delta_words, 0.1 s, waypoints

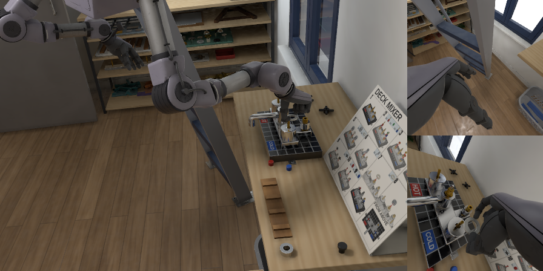R 228 717 1129, 0 100 -1, 77 0 63, 18, tips 16 24 108, 23 69 110, 5 45 65, -12 42 58, -27 39 53. L -346 649 1519, 39 84 -38, -20 -33 -93, 96, tips 15 12 123, 26 -105 124, 5 -106 125, -16 -106 122, -40 -102 103. Base. Camera 867, -5 56 83, 100 10 0

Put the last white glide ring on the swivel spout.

R left 8 up 20 away 70 cw 1 close 15t501504499i500496498m500500500r500499500l500498501 L right 1 tipaway 0 B500500500
